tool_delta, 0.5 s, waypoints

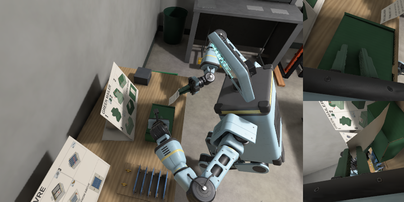R 200 811 779, -88 13 -46, 16 99 -4, 13. L 60 885 632, 2 57 82, 100 2 -4, 25. Base. Camera 1833, 2 76 65, 100 -2 0

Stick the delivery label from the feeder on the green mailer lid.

R499499500500500500500 L501532494 B501500500
